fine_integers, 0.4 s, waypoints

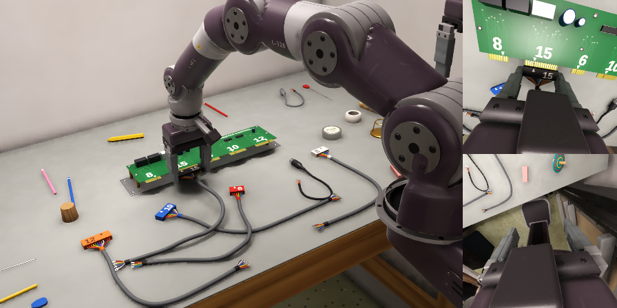R 336 -97 273, 0 0 -100, 0 -100 0, 94. L 589 379 42, 13 2 -99, 18 -98 0, 67. Base. Camera -337 560 585, 84 -25 -48, -32 -94 -7
33639,-9735,27270,31405,-1,-26,9400,58935,37931,4216,-31089,-2844,-2082,6680,0,0,0

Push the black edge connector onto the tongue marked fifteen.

33509,-9775,27299,31408,-1,-28,9400,60124,38128,4296,-31003,-3631,-2360,5679,-23,-12,5
